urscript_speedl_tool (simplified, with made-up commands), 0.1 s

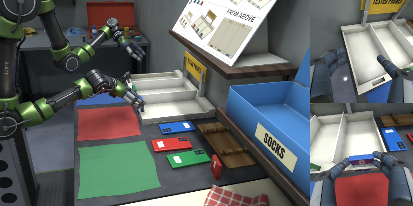R -49 551 1051, 79 59 19, 24 -1 -97, 50, tips 0 -33 145, 12 34 147, -12 34 147. L -64 480 1440, 76 63 -13, -14 -4 -99, 75, tips 0 47 146, 12 -46 147, -12 -46 147. Base. Camera 625, 2 47 88, 100 -3 0

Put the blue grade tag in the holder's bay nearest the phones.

right: speedl(in_tool([-0.019, 0.000, 0.014, 0.00, 0.00, 0.00]), a=5)
right: rq_move(183)
right: set_thumb([0.000, 0.000, 0.000])
right: set_index([0.000, 0.000, 0.000])
right: set_middle([0.000, 0.000, 0.000])
left: speedl(in_tool([0.000, 0.000, 0.000, 0.00, 0.00, 0.00]), a=5)
left: rq_move(101)
left: set_thumb([0.000, 0.000, 0.000])
left: set_index([0.000, 0.000, 0.000])
left: set_middle([0.000, 0.000, 0.000])
set_base([0.000, 0.000, 0.00])
